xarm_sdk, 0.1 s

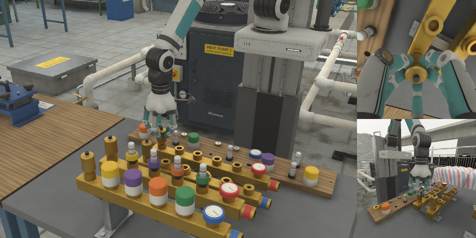R 638 -167 133, 0 0 -100, 88 -47 0, 29, tips 0 -22 145, 20 -7 146, 14 17 146, -12 19 146, -22 -7 146. Base. Camera 1520 390 712, -78 -43 -45, -49 87 0
arm.set_servo_cartesian([638.3, -166.8, 132.8, 180.0, 0.0, 61.7])
arm.set_gripper_position(154)
arm.move_thumb(0.0, -22.1, 145.5)
arm.move_index(20.3, -6.9, 146.2)
arm.move_middle(13.8, 17.3, 145.9)
arm.move_ring(-12.0, 19.5, 146.2)
arm.move_little(-21.6, -6.8, 146.3)
base.move(0.0, 0.0, 0.0)

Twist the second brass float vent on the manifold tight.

arm.set_servo_cartesian([637.7, -167.8, 133.8, 180.0, 0.1, 35.2])
arm.set_gripper_position(74)
arm.move_thumb(0.0, -14.9, 141.8)
arm.move_index(8.0, -2.3, 139.2)
arm.move_middle(3.7, 7.3, 139.9)
arm.move_ring(-5.4, 6.3, 139.1)
arm.move_little(-8.7, -1.1, 139.4)
base.move(-0.1, 0.0, 0.0)
